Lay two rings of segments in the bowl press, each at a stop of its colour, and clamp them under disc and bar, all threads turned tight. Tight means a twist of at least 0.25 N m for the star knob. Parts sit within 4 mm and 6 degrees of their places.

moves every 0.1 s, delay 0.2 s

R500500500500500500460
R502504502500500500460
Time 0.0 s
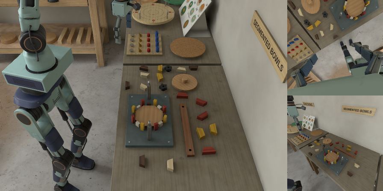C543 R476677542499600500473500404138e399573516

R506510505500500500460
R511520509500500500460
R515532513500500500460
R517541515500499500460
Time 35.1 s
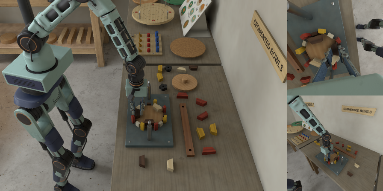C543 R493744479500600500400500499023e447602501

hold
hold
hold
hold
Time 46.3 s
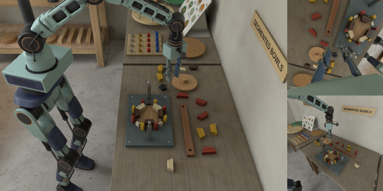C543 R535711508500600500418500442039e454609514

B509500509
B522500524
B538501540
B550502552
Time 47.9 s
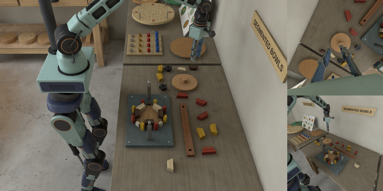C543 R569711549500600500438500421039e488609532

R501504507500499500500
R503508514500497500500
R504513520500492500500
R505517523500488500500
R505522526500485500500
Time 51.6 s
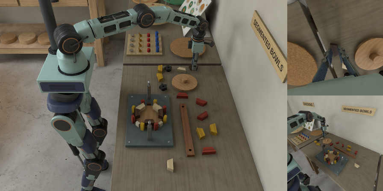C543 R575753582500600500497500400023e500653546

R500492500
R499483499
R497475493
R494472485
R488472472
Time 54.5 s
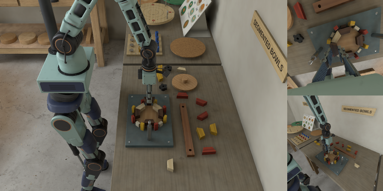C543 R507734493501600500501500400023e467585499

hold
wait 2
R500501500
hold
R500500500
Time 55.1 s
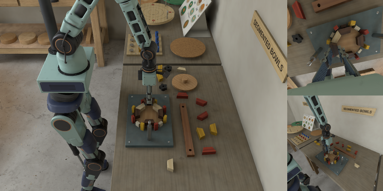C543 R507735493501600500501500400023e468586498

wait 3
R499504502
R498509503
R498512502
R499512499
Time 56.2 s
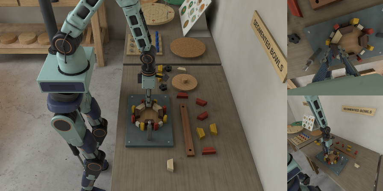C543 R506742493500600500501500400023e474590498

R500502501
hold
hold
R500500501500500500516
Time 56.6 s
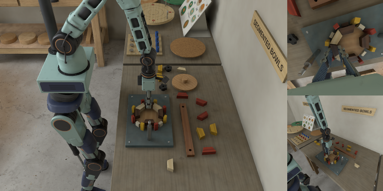C543 R506743493501600500501500400023e475591498

hold
hold
hold
hold
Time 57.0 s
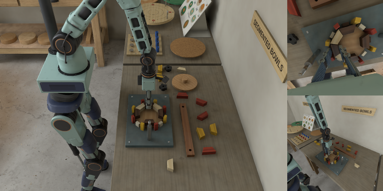C543 R506743493501600500502500400039e475591498

hold
R500492500
R501485500
R505482502
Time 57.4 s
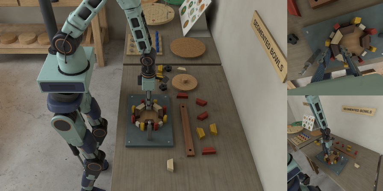C543 R506743493500600500501500400039e475591498

R512483505500501500500
R525486513500502501500
R535490522500503501500
R539494530500504500500
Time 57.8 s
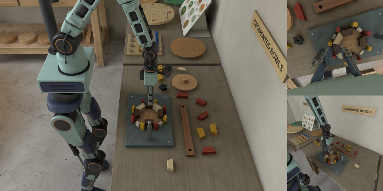C543 R510735495501600500500500400039e470587500

R539496535500504500500
R538497539500505500500
R536499541501505499500
R534500542501505499500
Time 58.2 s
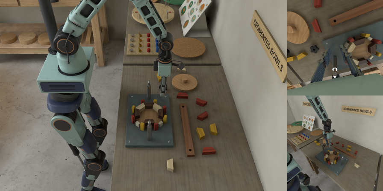C543 R527733508500600500495500400039e475590508

R531500543500505500500
R529501544500504500500
R528502547501504499500
R525502547501505499500
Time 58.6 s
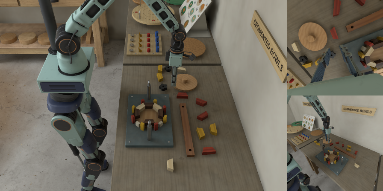C543 R541733527499600500487499401039e481597518

R522502549500505499500
R520503549500505499500
R518504550501505499500
R514506550501505500500
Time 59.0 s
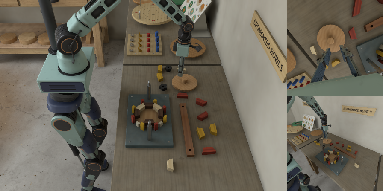C543 R551734548500600499480499402039e486605530

R510508551500504500500
R505511544500503499500
R501512535
R500514519
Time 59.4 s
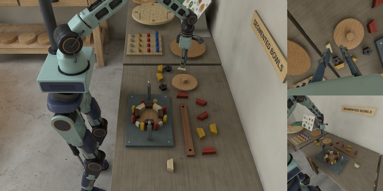C543 R556737570500600499473499404039e489616542

R500515507
R500512501501500500500
R499506500
R500502500
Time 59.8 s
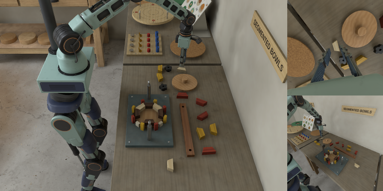C543 R556743577500600499473499404039e490622548

R500501500
hold
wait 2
R500506499
R501513497
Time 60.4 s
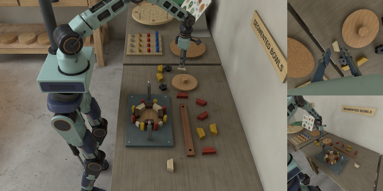C543 R556744577500600500472500404039e490623547

R501517497
R500517499
R500513500
R500507500
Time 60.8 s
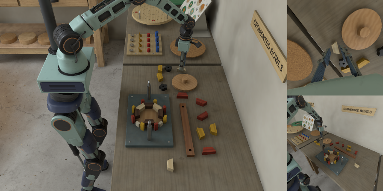C543 R556749576500600500472500404039e492626547

hold
hold
R500500500500500500473
hold
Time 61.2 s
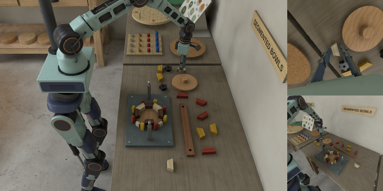C543 R556752576500600500473500404039e493628548

R500501500
hold
hold
hold
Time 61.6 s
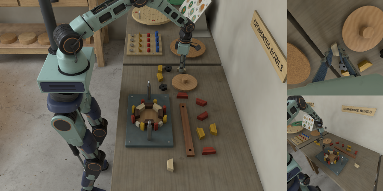C543 R556752576500600500473500404023e493628548

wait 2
R500492500
R500484499
R498475493500501500500
R495472484
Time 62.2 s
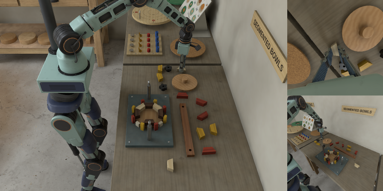C543 R556750576500600500472500404023e492626547

R492473471500503500500
R487478460500505500500
R483482453500506501500
R481486452500506501500
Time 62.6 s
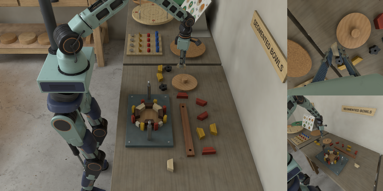C543 R554740569501600500470500405023e489617543

R480490454499506501500
R479491454499506501500
R478492453499507501500
R477493452500507500500
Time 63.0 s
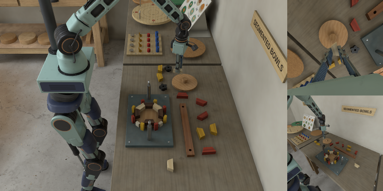C543 R547734549501600501462501408023e484604533

R476494454500506500500
R475494455499506501500
R475495455499506501500
R474495455500506501500
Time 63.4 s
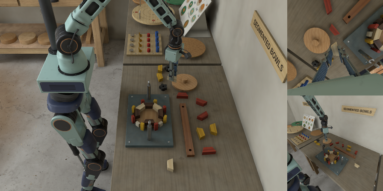C543 R537730528501600501453501412023e478594523

R473496454500507501500
R473497456500507500500
R472498456499506500500
R471497456499506500500
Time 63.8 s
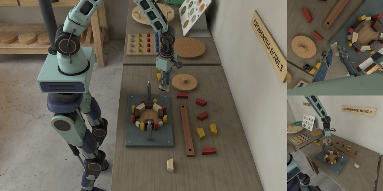C543 R526728508501600501444501417023e472588513

R470498456499507501500
R470500458500507501500
R469502458500506501500
R468503459499505501500
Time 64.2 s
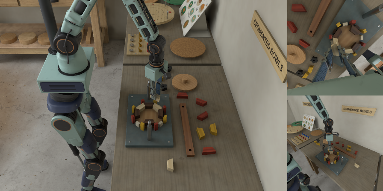C543 R514727489501600500436501423023e466584504

R472506466499504500500
R477509474
R486512486
R494514495
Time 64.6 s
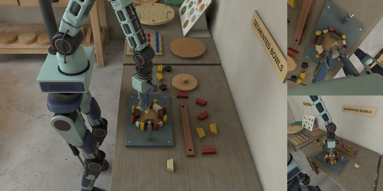C543 R501729472501600500431501428023e462583495

R499511499
R500506500
R500502500
R500501500
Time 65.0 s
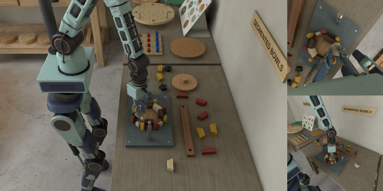C543 R497734468500600500430500428023e465585491

hold
hold
hold
R500505500500501500500
R500510501
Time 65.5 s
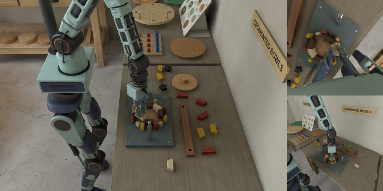C543 R497734468501600500430500428023e465585491

R501513501
R501513501
R501513501
R500511501
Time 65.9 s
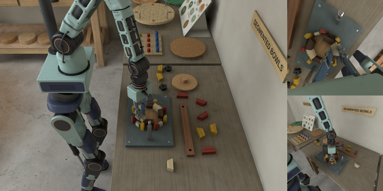C543 R497738469500600500430500429023e468587489

R500508500
R500505500
hold
hold
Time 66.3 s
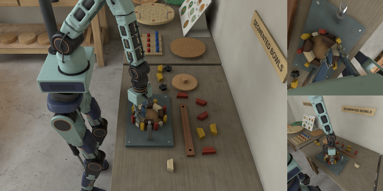C543 R497743469500600500430500429023e471590487

hold
R500500500500500500516
hold
hold
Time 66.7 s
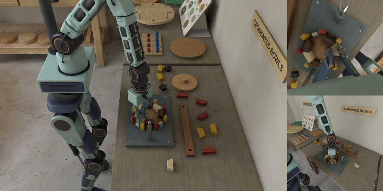C543 R497743469501600500430500429023e472591487

hold
hold
hold
R500492500
R501484500
